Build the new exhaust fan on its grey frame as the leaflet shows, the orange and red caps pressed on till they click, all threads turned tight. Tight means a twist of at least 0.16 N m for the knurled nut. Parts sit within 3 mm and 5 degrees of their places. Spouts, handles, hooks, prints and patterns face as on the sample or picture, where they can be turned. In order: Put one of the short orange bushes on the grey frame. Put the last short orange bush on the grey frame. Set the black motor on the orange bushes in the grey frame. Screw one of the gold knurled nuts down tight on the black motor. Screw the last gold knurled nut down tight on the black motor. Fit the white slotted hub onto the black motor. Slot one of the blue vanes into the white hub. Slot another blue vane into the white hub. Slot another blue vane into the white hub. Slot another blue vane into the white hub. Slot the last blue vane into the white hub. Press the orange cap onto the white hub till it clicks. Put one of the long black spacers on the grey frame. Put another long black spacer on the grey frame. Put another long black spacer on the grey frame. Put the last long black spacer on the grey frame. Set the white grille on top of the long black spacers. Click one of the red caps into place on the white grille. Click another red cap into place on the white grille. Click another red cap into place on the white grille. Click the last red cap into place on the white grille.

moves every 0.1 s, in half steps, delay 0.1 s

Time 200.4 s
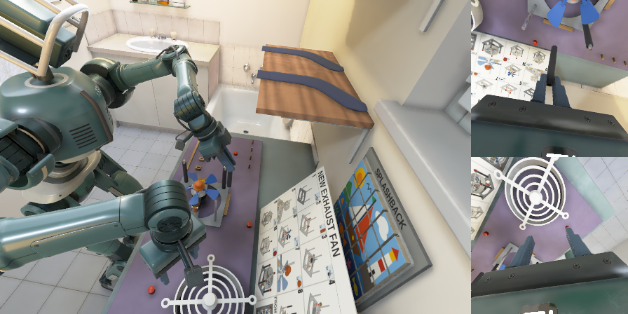C543 R482630297500600500432500427063e410581277 L510620365553585494512500599014e459574440

L457472425498538501500
L470492445498526501500
L485510471500514500500
L494512489
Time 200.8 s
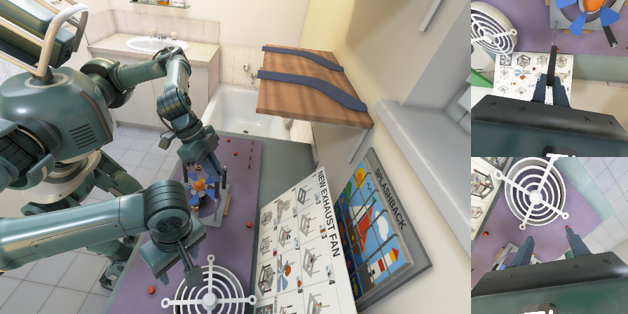C543 R482630297500600500432500427063e410581277 L502617351550585481535500594014e457574433

L499504498500502500500
hold
hold
hold
L501504502
